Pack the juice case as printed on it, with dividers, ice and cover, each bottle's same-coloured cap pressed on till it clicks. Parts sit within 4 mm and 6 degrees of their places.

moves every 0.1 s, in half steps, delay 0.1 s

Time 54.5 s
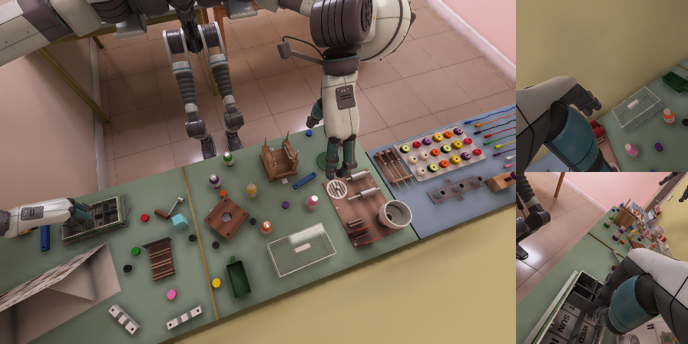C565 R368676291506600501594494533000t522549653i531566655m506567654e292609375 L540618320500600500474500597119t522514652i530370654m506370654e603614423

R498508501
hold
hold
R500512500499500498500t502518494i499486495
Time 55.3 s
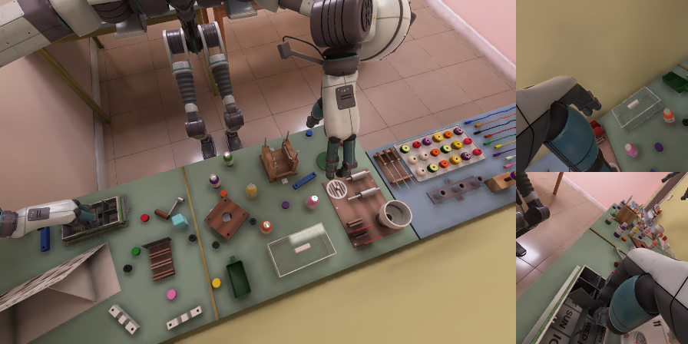C565 R368680292507600499594493533000t521549653i528565655m506567655e291610376 L540618320500600500474500597119t522514652i530370654m506370654e603614423

R500520500t503518494i500487495m500494497
R500518503t500506498i498495498m500498499
Rt499500500i497501500m500501500
R498516501t500499500
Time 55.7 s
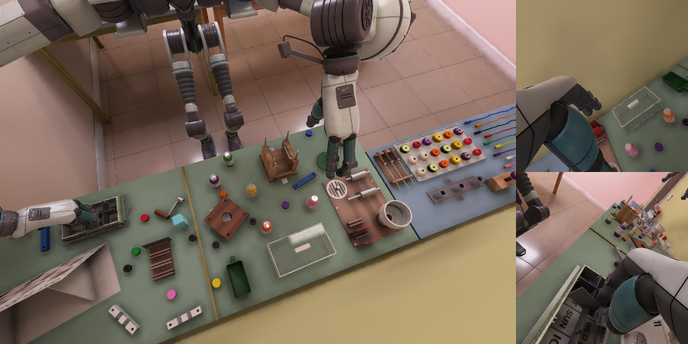C565 R368681292507600499594493532000t520548653i530566655m506567655e291610376 L540618320500600500474500597119t522514652i530370654m506370654e603614423

Ri499501500m500501500
Rt501499500i500501500m500501500
Rt501498499i500503499m501504500
Rt501493500i500509500m501508500
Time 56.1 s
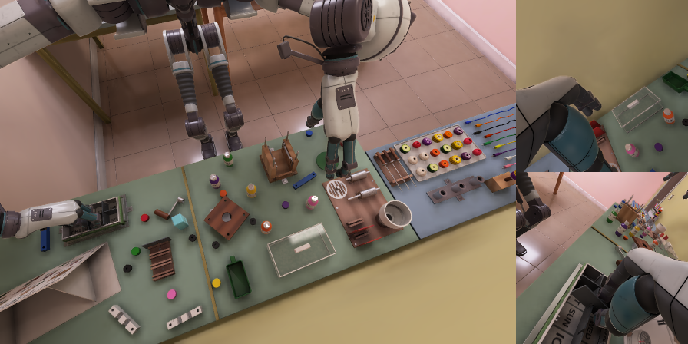C565 R368682292507600499594493533001t520546653i528568655m506568655e291611376 L540618320500600500474500597119t522514652i530370654m506370654e603614423

Rt501493500i501510500m500508500
Rt500496501i501506501m499504500
Ri501500500
Rt500501500m500499500
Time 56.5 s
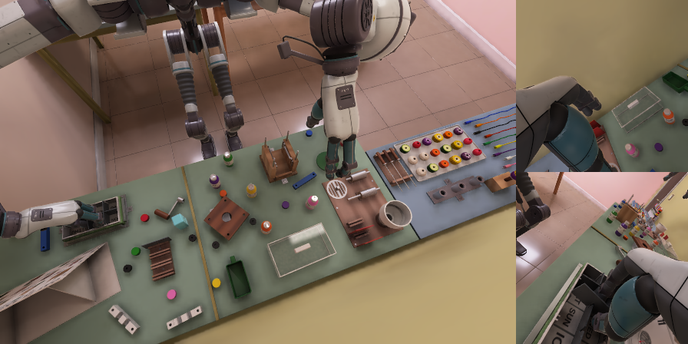C565 R368683292507600499594493533015t521540653i529577655m506576655e291611376 L540618320500600500474500597119t522514652i530370654m506370654e603614423

Rm500499500
Ri501499500
hold
hold
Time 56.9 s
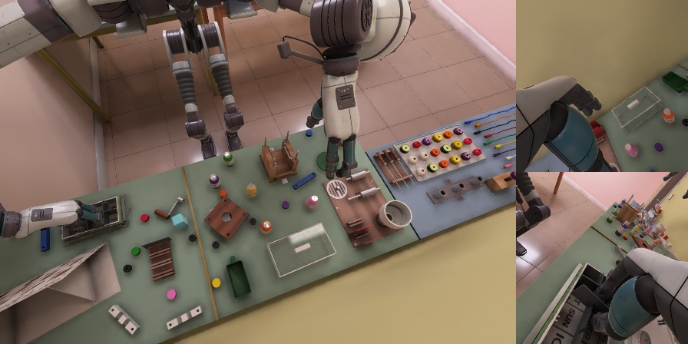C565 R368683292507600499594493533013t521541653i530575655m506575654e291611376 L540618320500600500474500597119t522514652i530370654m506370654e603614423

Ri500499500
hold
R500498497506500505500
R502494493514500509500e519496471
R506492491521500515500
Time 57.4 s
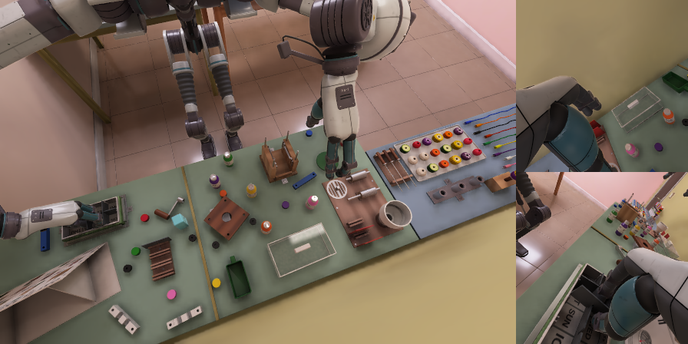C565 R368682292505600502594494532013t521541653i530574655m506575655e292611375 L540618320500600500474500597119t522514652i530370654m506370654e603614423

R506490488525502517500
R506492491523502515500
R504494492518500511500
R502498496510500507500i500501500
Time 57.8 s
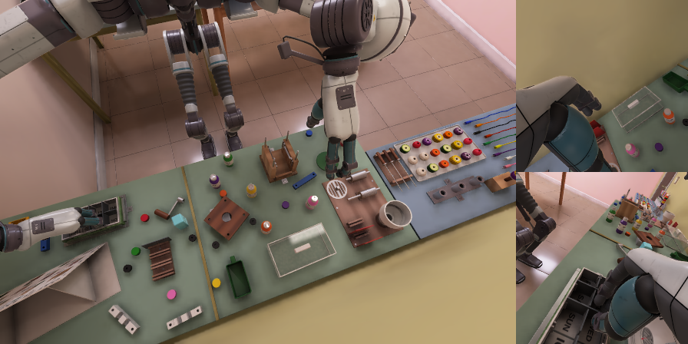C565 R368680290495598518595499531012t521541653i530574655m506575654e298611366 L540618320500600500474500597119t522514652i530370654m506370654e603615423

hold
hold
Rt500501500i500498500m500499500
Rt500504500i500495500m500495500
Ri500495500
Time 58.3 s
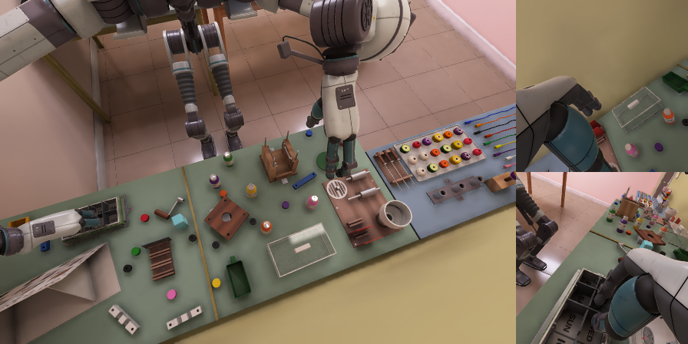C565 R368680290493597521595500531013t521541653i530575655m506575654e301611364 L540618320500600500474500597119t522514652i530370654m506370654e603615423

Rt500504500i500494500m500495500
Rt500504500i500494500m500495500
Rt500504500i500494500m500495500
Rt500504500m500496500
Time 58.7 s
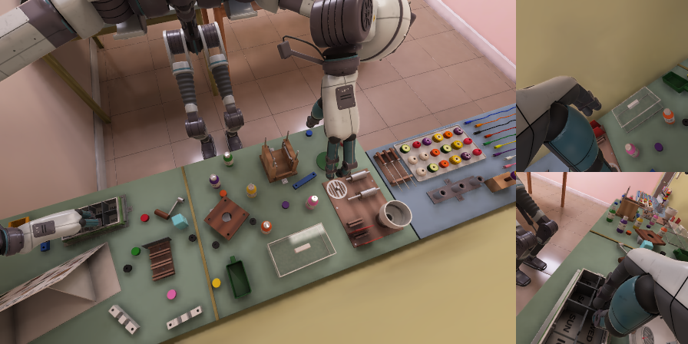C565 R368680290493597521595500531002t521546653i530568655m506569655e301611364 L540618320500600500474500597119t522514652i530370654m506370654e603615423

Rt500504500
Rt500504498i500496498m500498498
Rt501510496i499492497m500496498
Rt501508497i499494497m500497498
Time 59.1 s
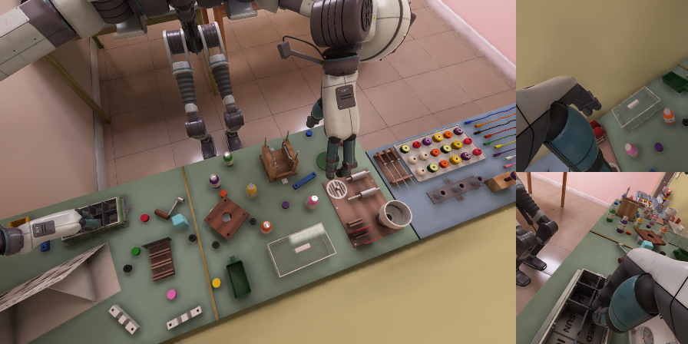C565 R368680290493597521595500531000t521548654i530564655m506566655e301611364 L540618320500600500474500597119t522514652i530370654m506370654e603615423

Rt500504499i500497499m500498499
R500500500i500497499
R500498500
R500494500
R498490501493500498500
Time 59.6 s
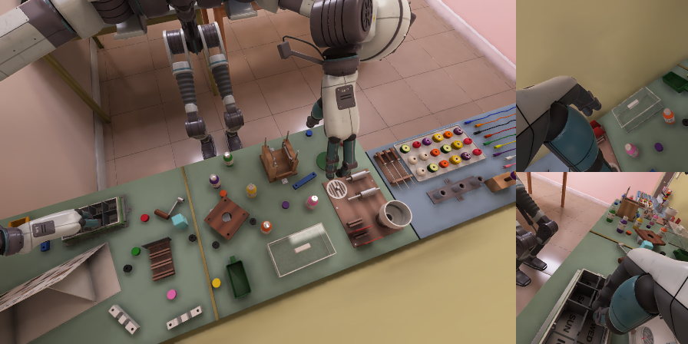C565 R368680290493597521595500531000t521549653i530563654m506566654e301611364 L540618320500600500474500597119t522514652i530370654m506370654e603615423

R498486504485500496500
R495482511478500494500t502505499m500499500
R495476514477500492500t502506498i500496498m500499500
R495476514480500493500t502507498i500495498m500499500
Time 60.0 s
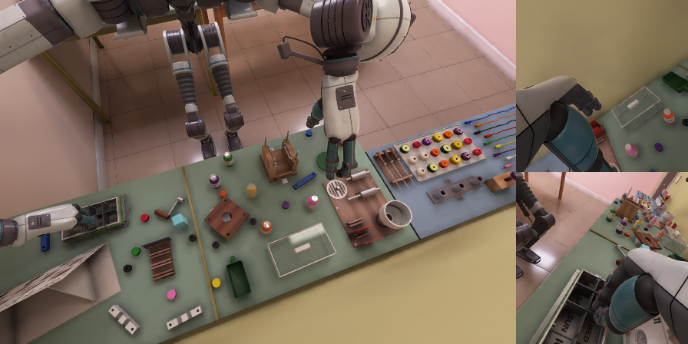C565 R368677291496599509595501531000t521550653i530563654m506564654e296610369 L540619320500600500474500597119t522514652i530370654m506370654e603615423

R497478512484500495500t502508498m500498500
R499486508489500495500t502508497i499494497m500498499
Rt502509497i499493497
R500502500t501504499i499497499m501500500
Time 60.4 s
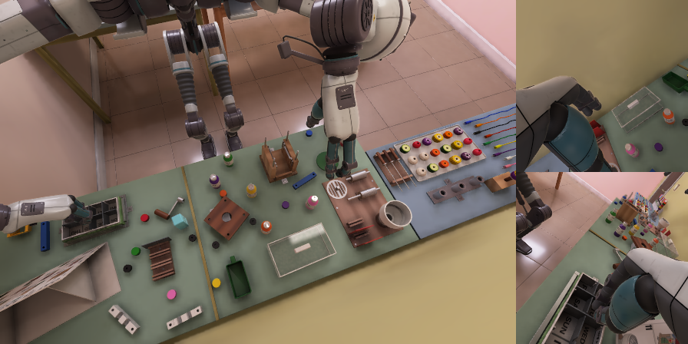C565 R367673293499600499595501531000t521551652i530564654m506563653e291608376 L540618320500600500474500597119t522514652i530370654m506370654e603615423

Rt501500500i500499500m500501501
hold
hold
R508480497500508500500t501500500i500499500m500501500
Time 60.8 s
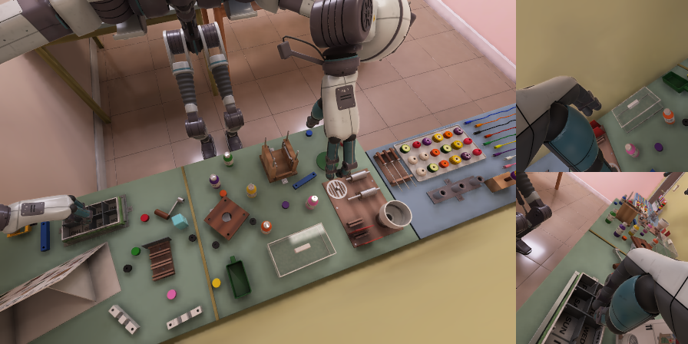C565 R367673293500600499595501531000t520550653i530564655m506563654e291608377 L540619320500600500474500597119t522514652i530370654m506370654e603615423

R517462493500516500500t501497500i500503500m500505500
R529460489500526500500t501493500i500512501m500509500e498484501
R539470486500534500500t501493501i500508500m500510501
R544478485500538500500i500507500
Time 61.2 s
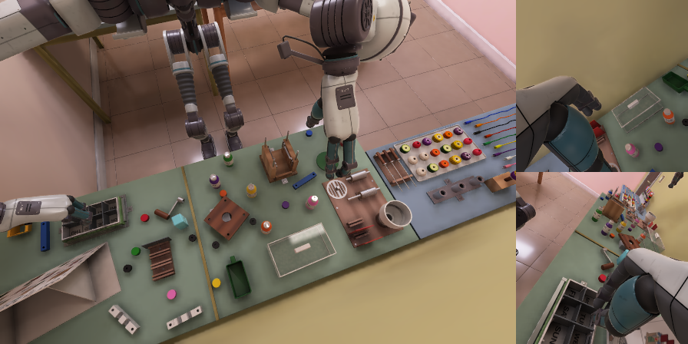C565 R372666291499600499599501517004t521545653i530571655m506570654e290606377 L540618320500600500474500597119t522514652i530370654m506370654e603615423

R543486484499538498500
R543490484499540498500t500499500m500501500
R544492485499540498500
R545494484499540498500
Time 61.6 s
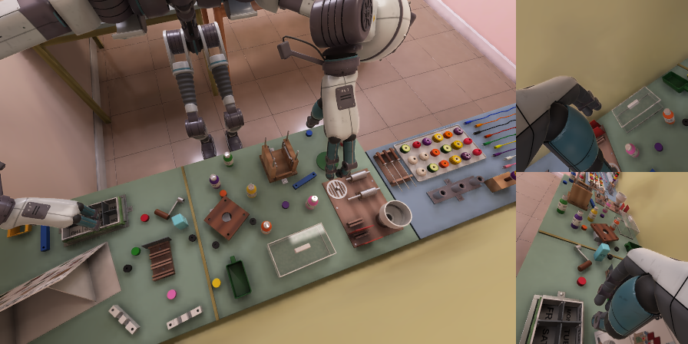C565 R381663287499600500599501488012t521542654i530574655m506575655e290605377 L540619320500600500474500597119t522514652i530370654m506370654e603615423

R545498484499538498500
R544500485499538498500
R544500485499540498500e506492491
R545500484498540501500
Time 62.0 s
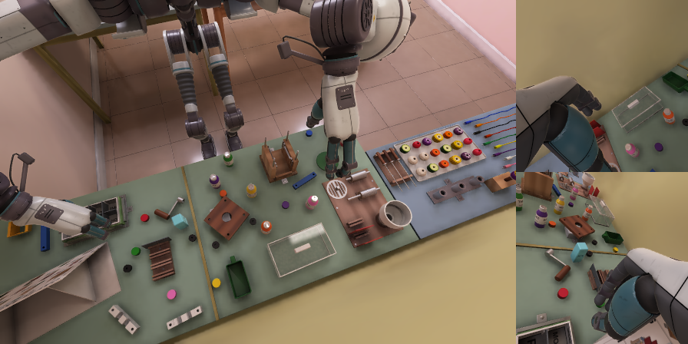C565 R391663284500600500592500460012t521541653i530574655m506575655e291605376 L540619320500600500474500597119t522514652i530370654m506370654e603615423

R544500483498538501500
R545504484499538498500
R545504484499540498500
R544506485498540501500
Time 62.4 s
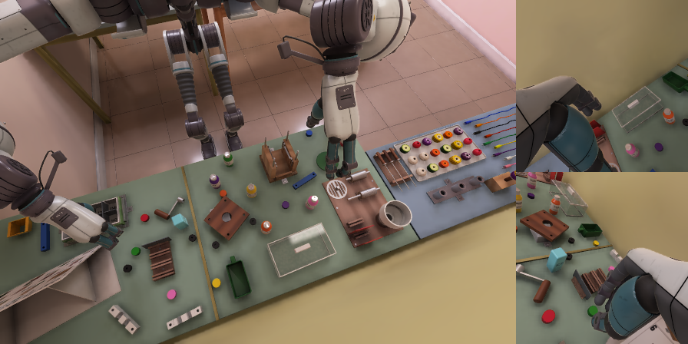C565 R400663280500600500576500435012t521541653i530574655m506575655e294604371 L540618320500600500474500597119t522514652i530370654m506370654e603615423

R543508484498538501500
R545512484498538501500
R545516484498540501500e533502461
R545524484498540501500
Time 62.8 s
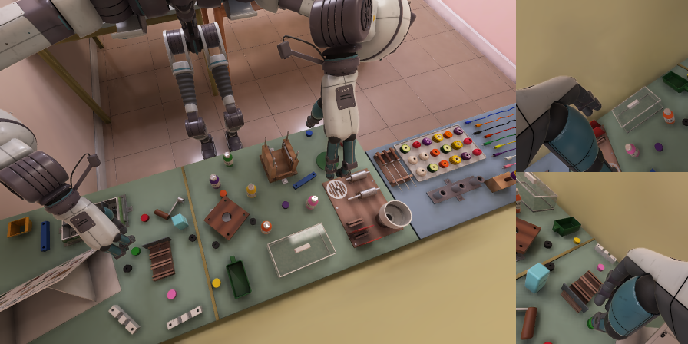C565 R409665277499600500555500416012t521541653i530574655m506575655e300605364 L540618320500600500474500597119t522514652i530370654m506370654e603615423

R543534484498536501500
R532544489498528501500
R520546493498518501500
R509532499
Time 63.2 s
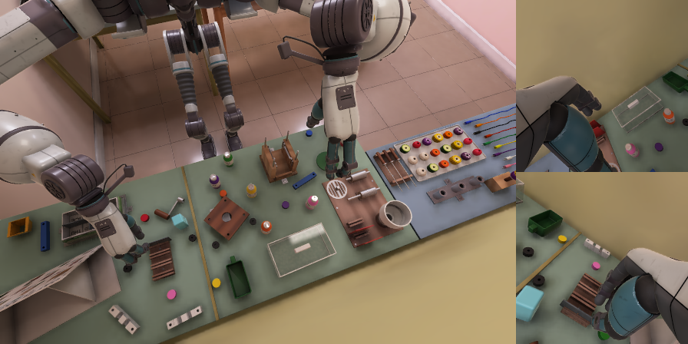C565 R417672274499600500533500406012t521541653i530574655m506575655e308607356 L540619320500600500474500597119t522514652i530370654m506370654e603615423

R503510500499502498500
hold
R498500501500500500500
R500504500
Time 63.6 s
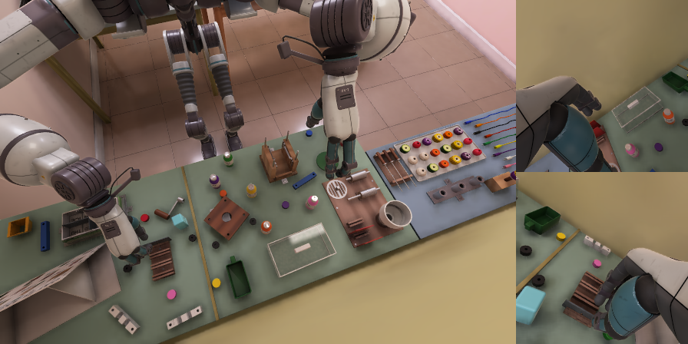C565 R418675274500600499531499405012t521541653i530574655m506575655e309609355 L540618320500600500474500597119t522514652i530370654m506370654e603615423

R500514500
R500526503
R498532501e502504499
R498530501t500503500i500498500m500497500
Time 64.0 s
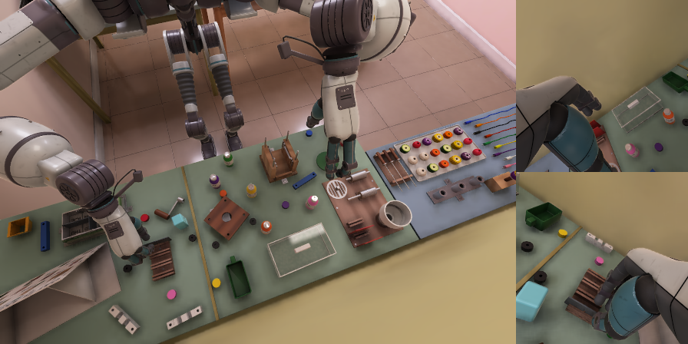C565 R418679274500600500531500405012t521541653i530574655m506575655e309611355 L540619320500600500474500597119t522514652i530370654m506370654e603615423

R500520500t500506500i500494500m500494500
R500512500
Rt500505500i500494500m500494500
Rt500505500i500494500m500495500
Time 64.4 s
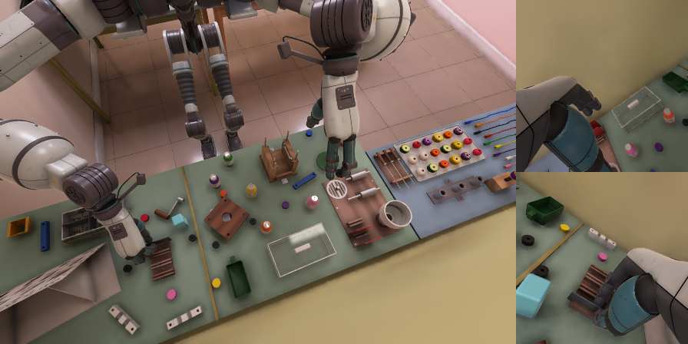C565 R418683274500600500531500405002t521547653i530569655m506569655e309611355 L540618320500600500474500597119t522514652i530370654m506370654e603615423

Rt500501499i500498499m500499499
Rt501507498i500495498m500498498
Rt501513495i499492496m500496497
R498496501t502516494i499489496m500494497
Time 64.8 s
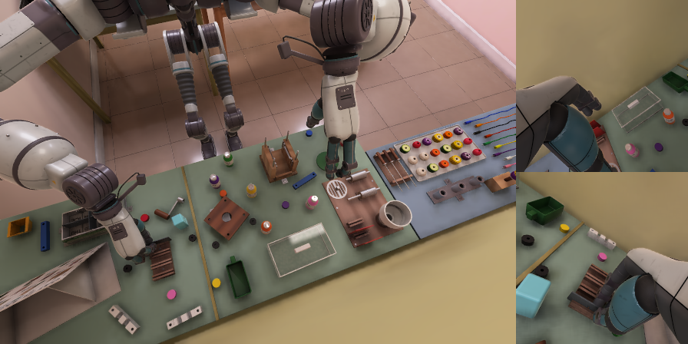C565 R418683274500600499531500405000t522548653i530568655m506568655e309611355 L540619320500600500474500597119t522514652i530370654m506370654e603615423

R497474502500498500500
R494450505500494500500i500489496
R482442516500484500500m501494498
R467452526500472500500
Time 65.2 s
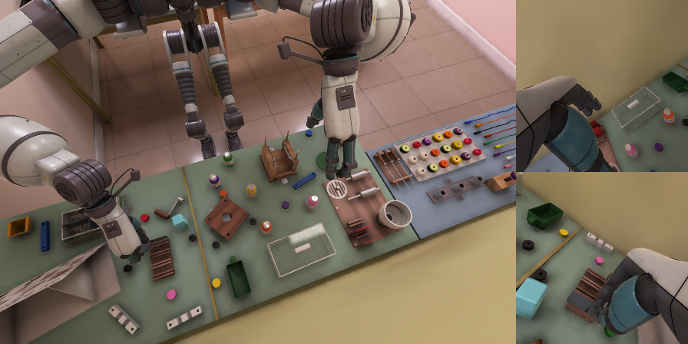C565 R417676275500600499534499406000t522550652i530567655m505567654e308610356 L540619320500600500474500597119t522514652i530370654m506370654e603615423

R457468529502466499500t501514495
R455480530502464499500
R456490532503462500500
R456496532503462500500e465486543
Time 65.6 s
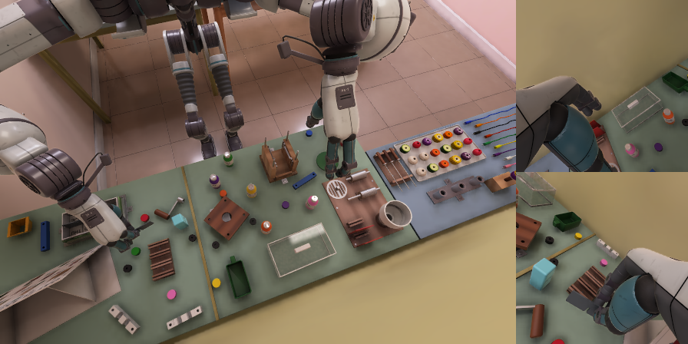C565 R408669281499600499556500417000t522550653i530567655m506567655e299606365 L540618320500600500474500597119t522514652i530370654m506370654e603615423

R455500530502462499500
R454500529502464499500
R453500524502464499500
R453500520502462499500
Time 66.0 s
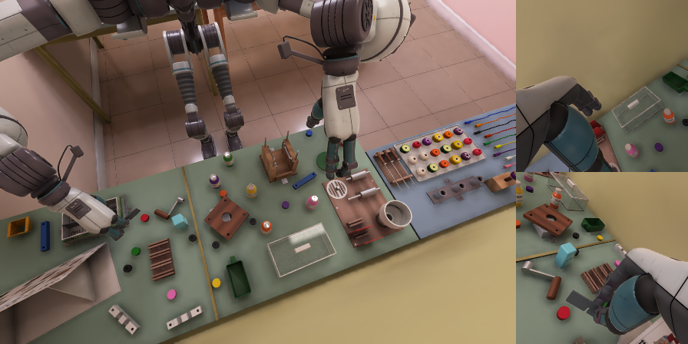C565 R398669288499600500577501436000t522549653i530567655m506567655e292605375 L540618320500600500474500597119t522514652i530370654m506370654e603615422

R451502518500462500500
R451502514501464502500
R450502509503464500500
R449500505502462499500
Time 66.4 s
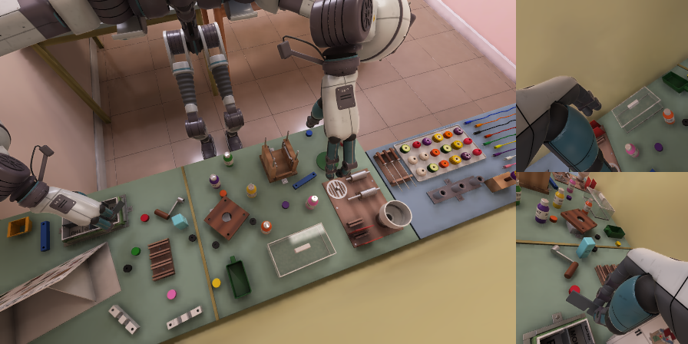C565 R388669291499600499591501459000t522550653i530567655m506567655e288605381 L540618320500600500474500597119t522514652i530370654m506370654e603615422

R448502503502462499500
R447502499501464502500e500494500
R446502495501464502500
R447500492501462502500
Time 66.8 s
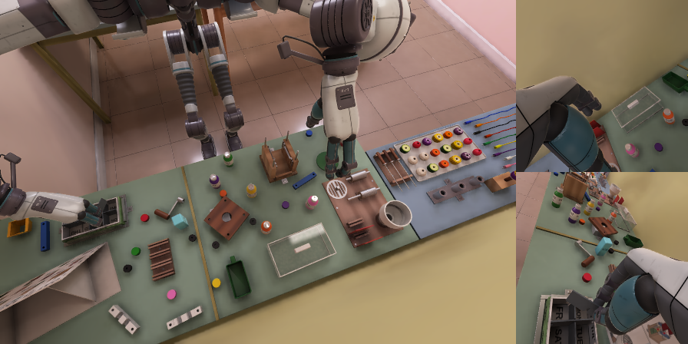C565 R377669292499600499599501485000t522550653i530567655m506567655e287604383 L540618320500600500474500597119t522514652i530370654m506370654e603615422

R447504492503462500500
R447504492503464500500
R447506492501464502500
R448510493501464502500
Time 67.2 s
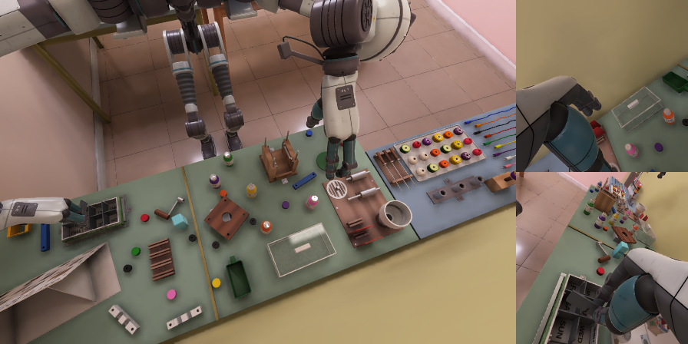C565 R366670291500600499599500513000t522550653i530567655m506567655e288605381 L540619320500600500474500597119t522514652i530370654m506370654e603615423

R458516494501472502500
R471520494501480502500
R485514496
R494506499500496503500
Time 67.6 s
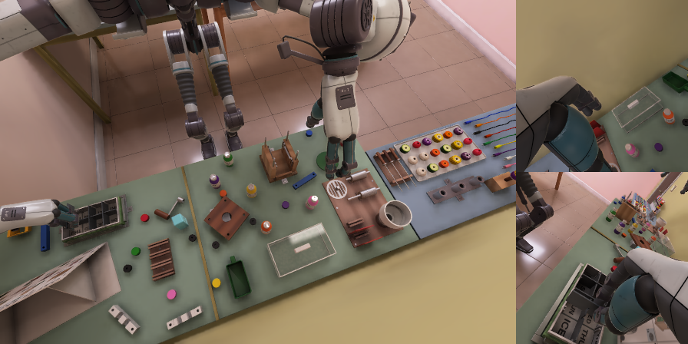C565 R358673290500600500595500531000t522549653i530567655m506567655e290606378 L540618320500600500474500597119t522514652i530370654m506370654e603615423

hold
R500498500501500502500
hold
hold
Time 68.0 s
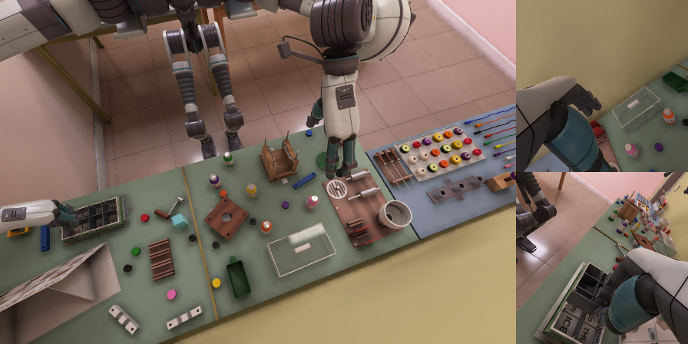C565 R357673289499600500595501532000t522550653i530567655m506567655e290607377 L540618320500600500474500597119t522514652i530370654m506370654e603615423

R499512496502498493500
R500518493506498488500
R500516493506498491500
hold
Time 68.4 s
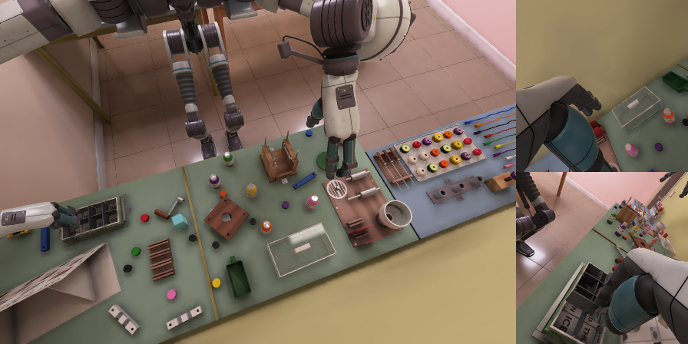C565 R358675289504600503594495533000t522550653i530567655m506567655e291608376 L540618320500600500474500597119t522514652i530370654m506370654e603615423

hold
hold
R499500498504498499500e508494487
R499500496510494497500
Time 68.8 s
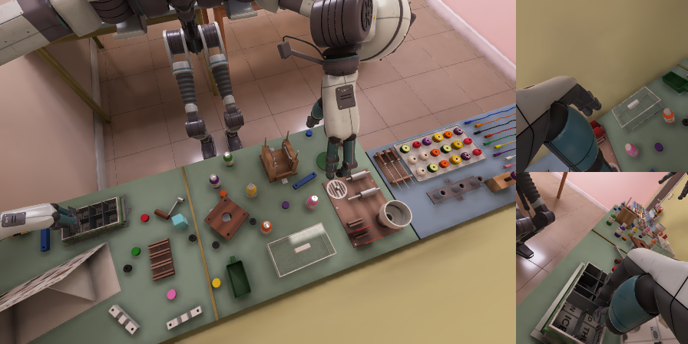C565 R358675289505600503594494533000t522550653i530567655m506567655e292608375 L540618320500600500474500597119t522514652i530370654m506370654e603615423

hold
hold
hold
hold
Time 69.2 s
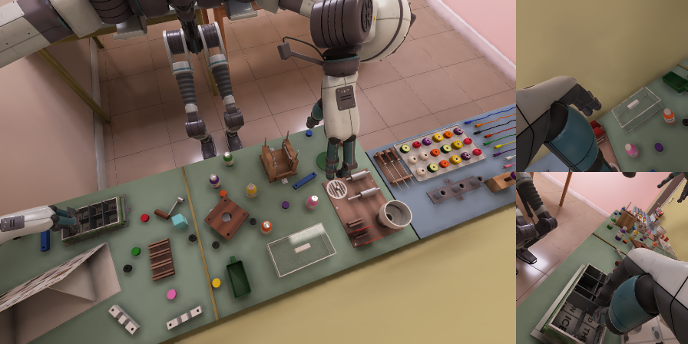C565 R358675288506600508593491535000t522550653i530567655m506567655e294608372 L540619320500600500474500597119t522514652i530370654m506370654e603615423

R500508500
R500516497
R500514497i499489495m500494496
hold
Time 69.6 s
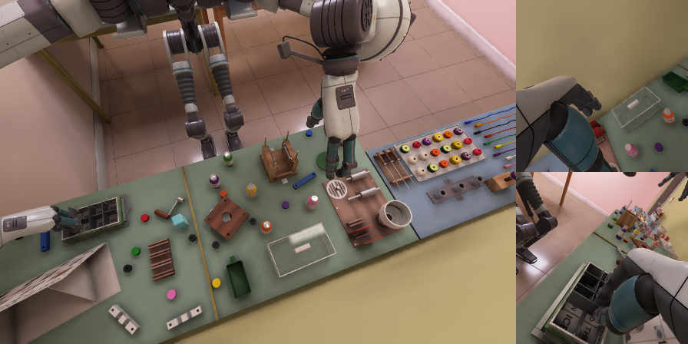C565 R358677288506600508593491535000t522550653i530567655m506567655e294608372 L540619320500600500474500597119t522514652i530370654m506370654e603615423

R500500500
hold
R500500500t501517494i499487495m501493497
R500500503497500500500t502522492i499484493m501491496
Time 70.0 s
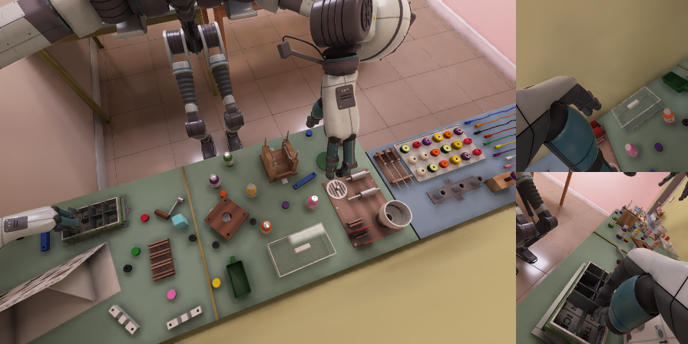C565 R358678288506600508593492535000t521550653i530567654m505567654e294608372 L540618320500600500474500597119t522514652i530370654m506370654e603615423

R498504504494500499500t502522491i499483493
R500514503
R501522502t503522491
R500526500
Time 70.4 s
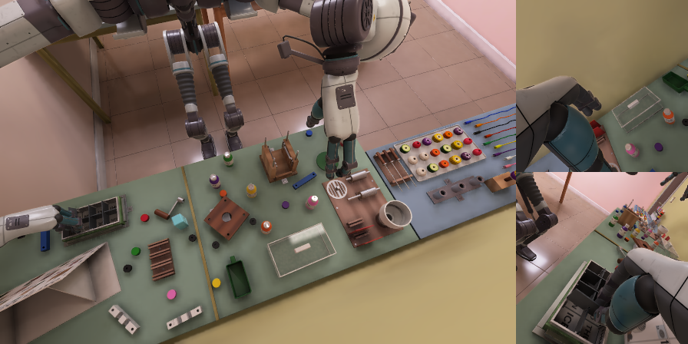C565 R358679288506600505593492535000t521550652i528566654m506567654e293609373 L540618320500600500474500597119t522514652i530370654m506370654e603615423

R500524500
R500522500
R500522500t502517494i501487495m501493497
Rt501506498i501496498m500498499
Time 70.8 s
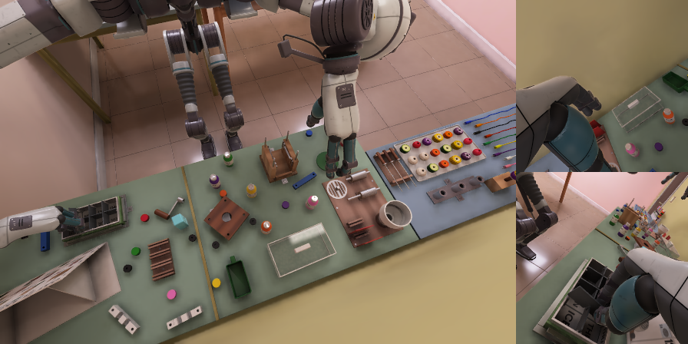C565 R358681288507600505593492535000t521550652i528566654m506567654e293609373 L540618321500600500474500597119t522514652i530370654m506370654e603615423

Rt500499500i500501500m500501500
hold
R500508500i499501500m500501500
Rt500500499m500501500
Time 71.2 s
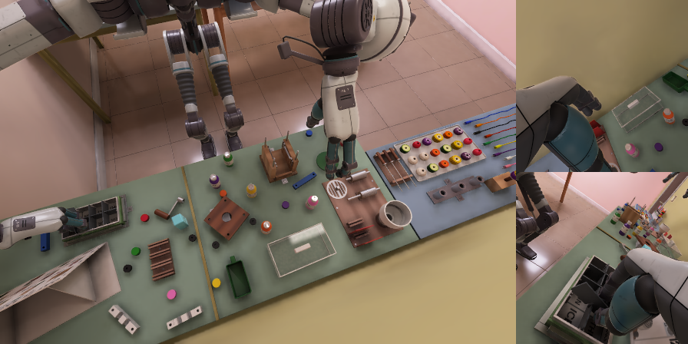C565 R358683288506600505593492536000t521548653i528568654m506568654e294610373 L540619320500600500474500597119t522514652i530370654m506370654e603615423

Rt500498500i499503500m500503500
Rt500494500i500506500m500508500
Rt501492500i501507500m500508500
Rt501495500i502504500m500505500
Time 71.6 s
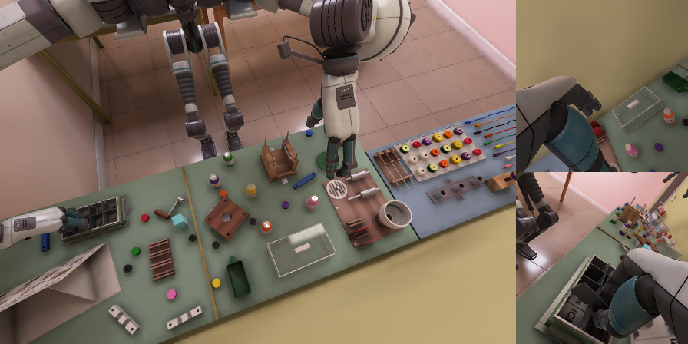C565 R358683288506600505593492536007t521544653i528572654m506573654e294610373 L540618320500600500474500597119t522514652i530370654m506370654e603615423

hold
Rt500500501m500502501
hold
R502492499505502506500i501500500
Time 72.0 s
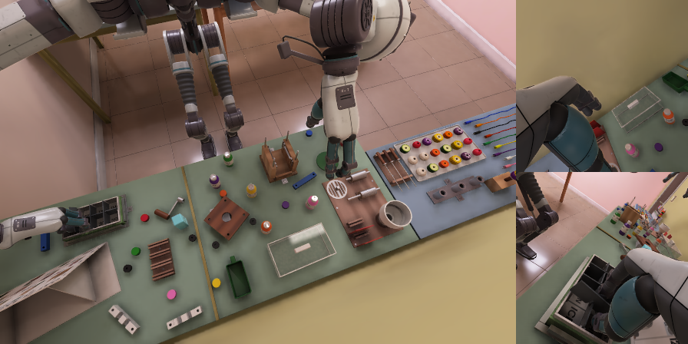C565 R358683288506600505593492535013t521541653i529575654m506574654e293610373 L540618320500600500474500597119t522514652i530370654m506370654e603615423

R502484496512504513500i501500501
R505478494517506517500
R504480495519506519500
R502486496512504513500m500499500
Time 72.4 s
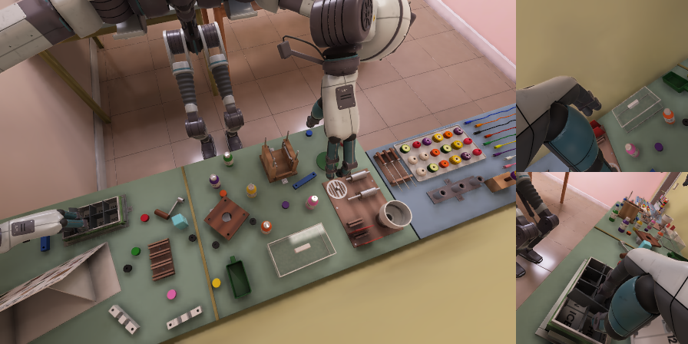C565 R358680288498599514595498532014t521541653i530575655m506576655e296609369 L540618320500600500474500597119t522514652i530370654m506370654e603615423

hold
Ri500500499
Rt500502500i500497499m500499500
Rt500505500i500494500m500496500
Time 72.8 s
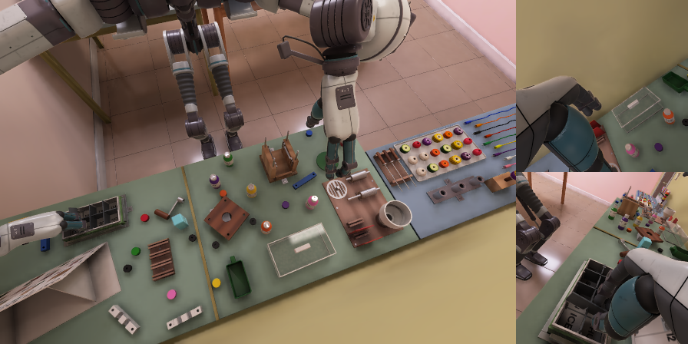C565 R358678288494598518595501530013t521541653i530575655m506575655e298609367 L540618320500600500474500597119t522514652i530370654m506370654e603615423

Rt500506500i500496500m500495500
Rt500505500i500495500m500495500
Rt500505500i500494500m500495500
Rt500505500m500495500
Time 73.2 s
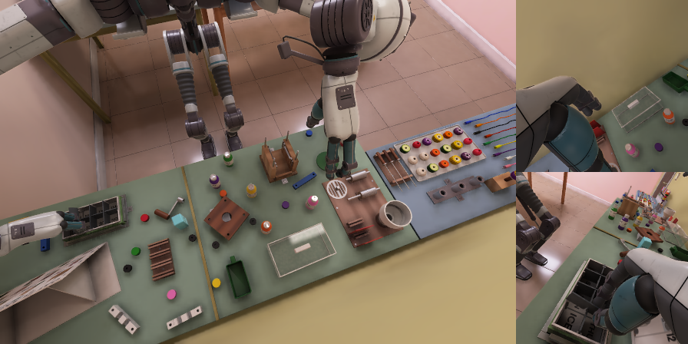C565 R358678288494598518595501531002t521547654i530569655m506570655e298609367 L540618320500600500474500597119t522514652i530370654m506370654e603615423

Rt500502499i499498499m500499499
Rt501508497i499496498m500499499
Rt501514495i499492496m500497498
Rt502516494i500489496m500495498
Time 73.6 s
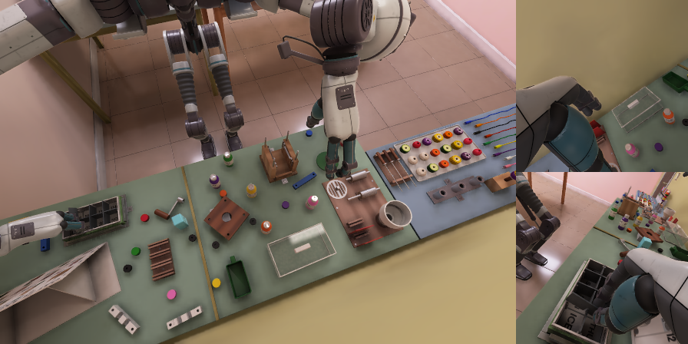C565 R358679288494598518595501531000t521549653i530567655m506568654e298609367 L540618320500600500474500597119t522514652i530370654m506370654e603615423

hold
Rt502515495m501495498
Ri499489496
R500498500
R500494500
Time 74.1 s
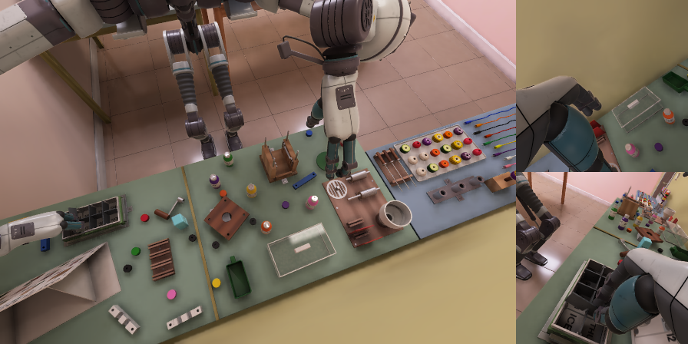C565 R358679288494598518595500531000t522549653i530567655m506568654e298609367 L540618320500600500474500597119t522514652i530370654m506370654e603615423

R501486502490500497500
R501482504481500494500
R497478510474500492500
R495476516476500491500
